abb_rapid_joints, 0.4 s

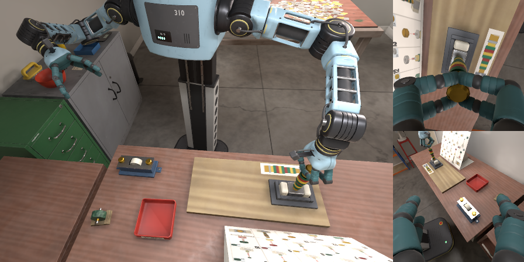R joints -15 61 30 126 -65 77 -129, 388 -235 384, 24 80 -55, 92 -37 -12, 112, tips 19 -66 131, 19 66 131, -19 66 131, -19 -66 131. L joints -19 83 8 90 -97 79 -156, 387 542 188, 0 0 -100, -91 -42 0, 0, tips 19 4 107, 19 -4 107, -19 -9 107, -19 7 107. Torso joints 818. Base. Camera 784 346 775, -59 -26 -76, -34 94 -6
T_ROB_R: MoveAbsJ [-15.1,60.9,29.8,125.7,-64.7,77.3,-128.8], vmax, fine, tool0;
T_ROB_R: g_MoveTo 111.7;
T_ROB_R: Set_thumb [18.6,-65.8,131.2];
T_ROB_R: Set_index [18.6,65.7,131.2];
T_ROB_R: Set_middle [-18.6,65.7,131.2];
T_ROB_R: Set_ring [-18.6,-65.7,131.2];
T_ROB_L: MoveAbsJ [-18.5,82.5,8.3,90.0,-97.1,79.5,-156.0], vmax, fine, tool0;
T_ROB_L: g_MoveTo 0.0;
T_ROB_L: Set_thumb [18.6,3.9,107.1];
T_ROB_L: Set_index [18.6,-4.3,107.2];
T_ROB_L: Set_middle [-18.6,-8.9,107.0];
T_ROB_L: Set_ring [-18.6,7.2,107.3];
Set_torso [817.9];
Set_base [0.0,0.0,0.0];

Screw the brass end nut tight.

T_ROB_R: MoveAbsJ [-15.1,60.9,29.8,125.7,-64.6,77.4,-128.7], vmax, fine, tool0;
T_ROB_L: MoveAbsJ [-18.7,81.9,9.7,90.2,-97.6,80.6,-156.3], vmax, fine, tool0;
T_ROB_L: g_MoveTo 0.3;
T_ROB_L: Set_thumb [18.6,0.8,106.7];
T_ROB_L: Set_index [18.6,-0.3,105.2];
T_ROB_L: Set_middle [-18.6,-5.9,105.3];
T_ROB_L: Set_ring [-18.6,3.5,105.5];
Set_torso [817.1];
Set_base [0.0,0.1,0.0];
